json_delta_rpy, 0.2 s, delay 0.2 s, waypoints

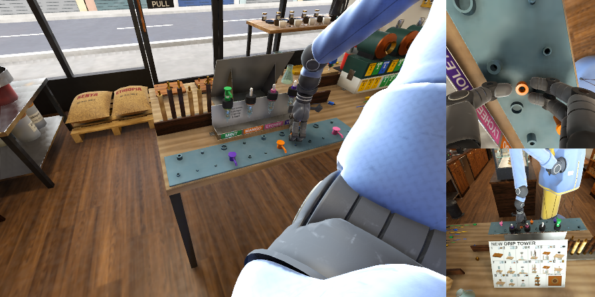R 410 -807 810, 1 0 -100, -64 77 0, 29, tips 0 -27 158, 15 25 160, -15 25 160. Base. Camera 113 -68 1374, 54 -52 -66, -70 -71 0

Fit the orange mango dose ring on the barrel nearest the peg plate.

{"arm": {"position": {"x": -0.5, "y": 0.2, "z": -3.5}, "rotation": {"roll": -0.2, "pitch": 0.1, "yaw": -0.2}, "grip": 0.17, "thumb": {"thumb_x": 0.0, "thumb_y": 3.4, "thumb_z": 0.5}, "index": {"index_x": 0.0, "index_y": -2.1, "index_z": 0.0}, "middle": {"middle_x": 0.0, "middle_y": -2.1, "middle_z": 0.1}}, "base": {"forward": 0.0, "left": 0.1, "turn_left": 0.0}}
